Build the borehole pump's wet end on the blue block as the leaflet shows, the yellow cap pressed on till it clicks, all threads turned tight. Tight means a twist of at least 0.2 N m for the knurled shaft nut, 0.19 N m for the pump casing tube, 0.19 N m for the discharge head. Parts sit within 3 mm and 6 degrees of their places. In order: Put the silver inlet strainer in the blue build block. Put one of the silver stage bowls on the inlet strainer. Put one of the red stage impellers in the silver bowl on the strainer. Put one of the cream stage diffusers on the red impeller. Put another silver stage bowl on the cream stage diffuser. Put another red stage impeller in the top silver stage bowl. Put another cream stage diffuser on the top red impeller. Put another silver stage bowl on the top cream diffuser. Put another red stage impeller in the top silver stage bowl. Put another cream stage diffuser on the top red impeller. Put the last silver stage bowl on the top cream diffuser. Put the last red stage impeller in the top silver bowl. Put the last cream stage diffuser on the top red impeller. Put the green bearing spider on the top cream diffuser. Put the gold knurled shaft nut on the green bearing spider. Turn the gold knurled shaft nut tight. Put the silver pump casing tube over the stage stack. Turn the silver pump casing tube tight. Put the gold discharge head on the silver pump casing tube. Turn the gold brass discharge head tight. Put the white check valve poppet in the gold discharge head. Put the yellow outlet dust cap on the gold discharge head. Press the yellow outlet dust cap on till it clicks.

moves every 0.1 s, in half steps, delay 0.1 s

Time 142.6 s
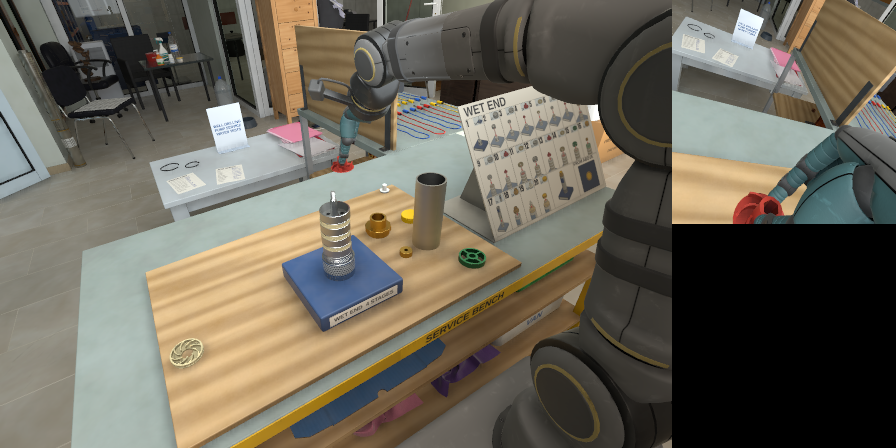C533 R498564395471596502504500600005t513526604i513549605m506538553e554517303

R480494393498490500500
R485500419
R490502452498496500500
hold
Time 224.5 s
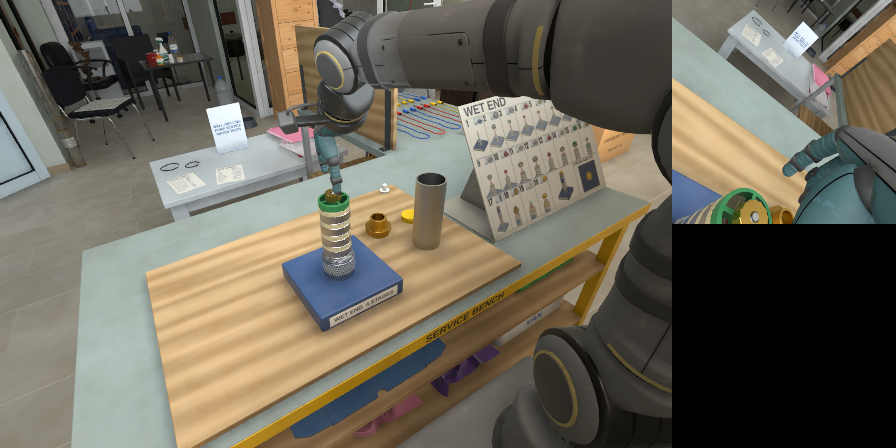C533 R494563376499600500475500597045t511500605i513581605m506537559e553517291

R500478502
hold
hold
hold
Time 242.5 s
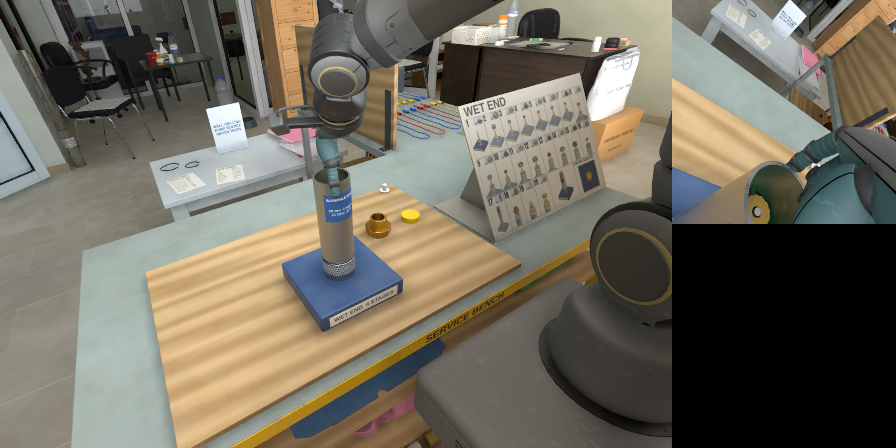C533 R494565375501600498477502597046t513499605i513579605m506537561e564489312

R500494506502400504500
R500494508502404502500
R500498506502400502500
R498498504502396502500
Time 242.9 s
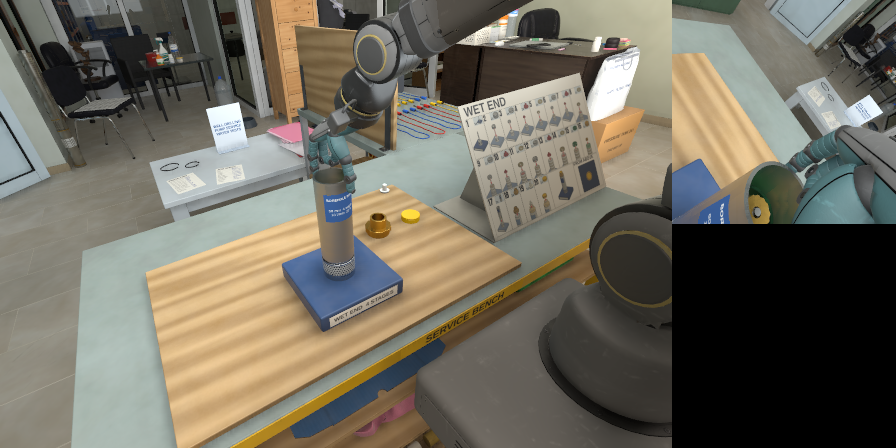C533 R494565375501600499428502569046t513499605i513579605m505536562e567489309

R496498502502386504500
R496496502500372504500
R496498502500360504500
R498498504500352504500
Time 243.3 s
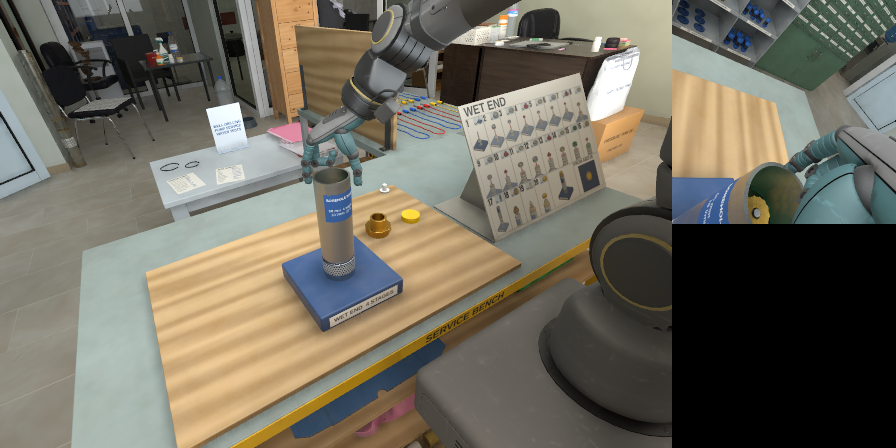C533 R494565376502600500401502516046t513499605i513579605m505536562e565490317

R500500502500350502500
R502500502498350502500
R504500502498352500500
R502500502498352500500
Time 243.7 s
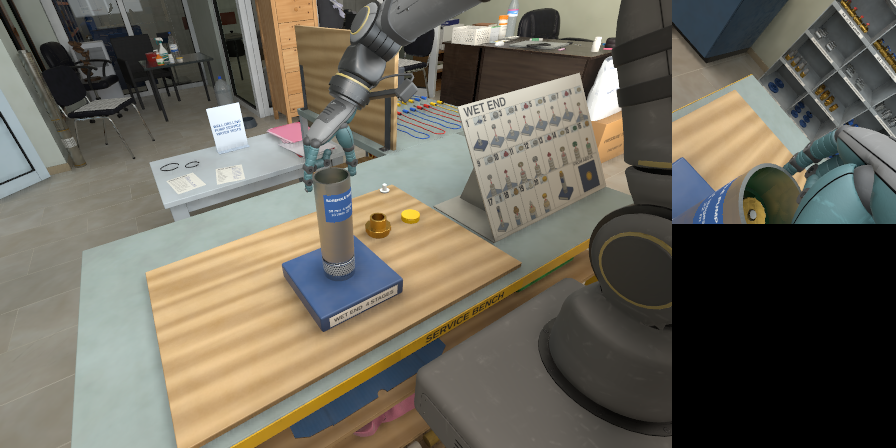C533 R494565376500600501421501438046t513499605i513579605m505536562e558496335

R502500502500352500500
R502500502500352500500
R502498502498376500500
R502498500498422498500
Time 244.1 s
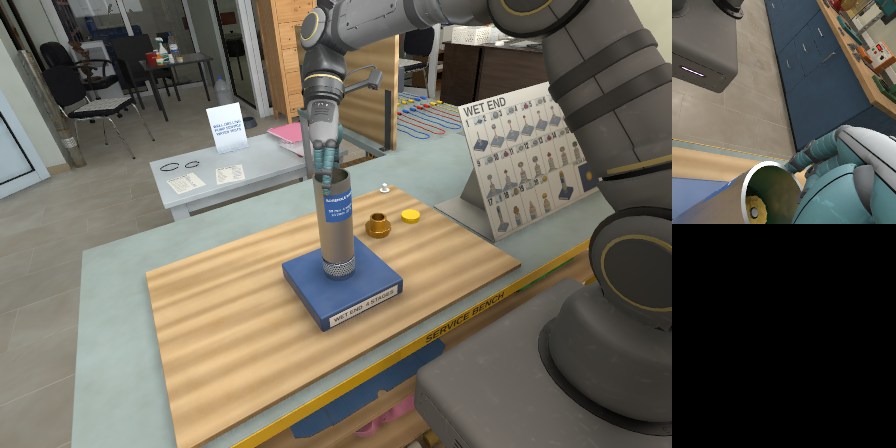C533 R494565376500600501493501400046t513499605i513579605m505536562e548507348

hold
R502498500500488500500
hold
hold
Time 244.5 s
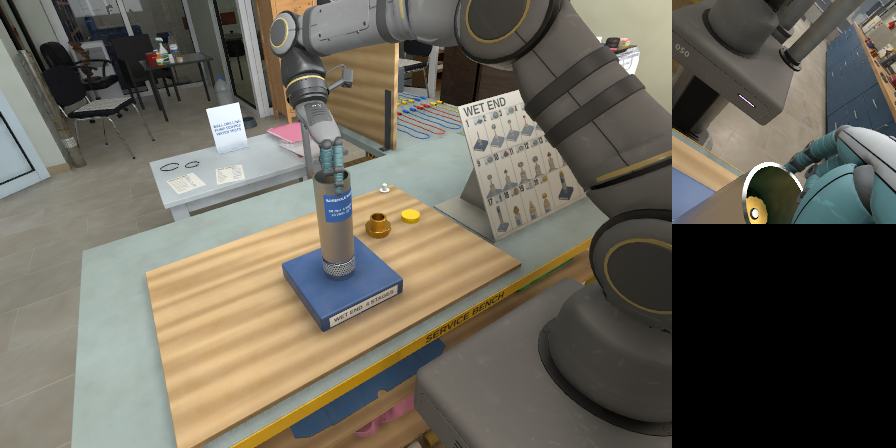C533 R494565376500600500527500404046t513499605i513579605m505536562e543512350

hold
R502498500500502500500t500502500i499498500
R502500500500504500500t500504500i499495500
R502500500500508500500
R502500500500512500500t500503500i500496500
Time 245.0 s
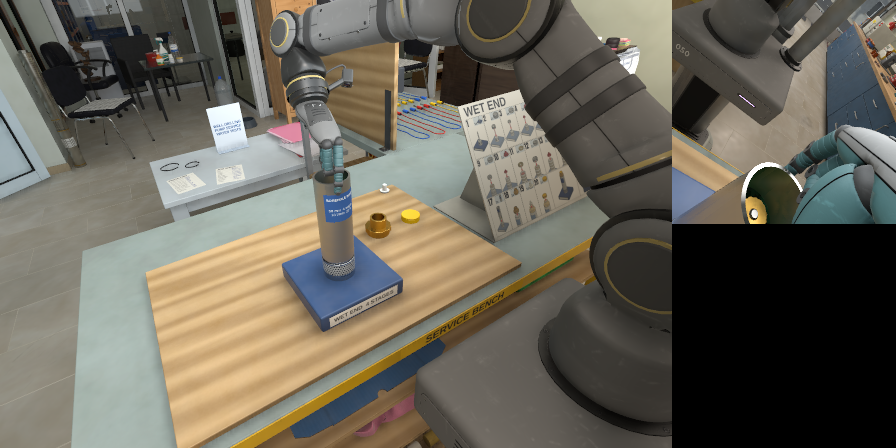C533 R494565376500600500526500403042t513501605i512576605m505536562e543512350

R502498500500524500500t500503500i500496500
R502498500500542500500t500503500i500496500
R502498502500576500500t500503500i500501500
R500500502500610500500t500501500i500497500
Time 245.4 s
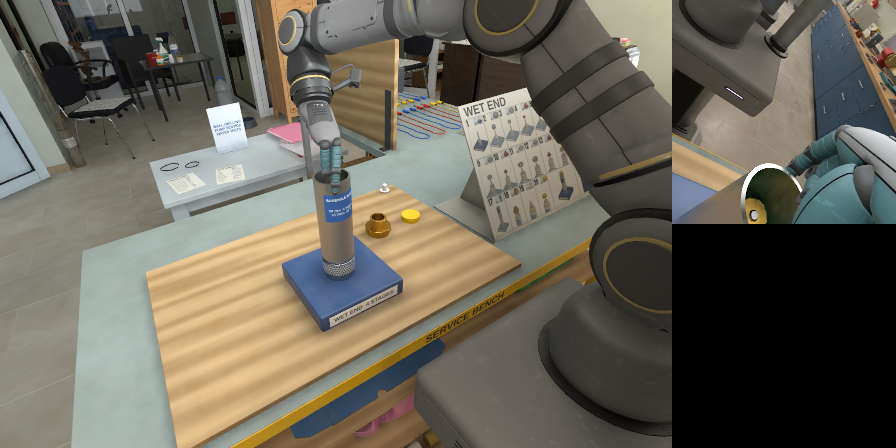C533 R494565376500600500511500401038t512504605i512574605m505536562e545510350

R500498502500632500500t501508500i501490500m501500499
R502498500500644500500t501516499i501482499m501500497
R502498502500648500500t502519499i501480498
R502498502500650502500t502520498i501480498m500500497
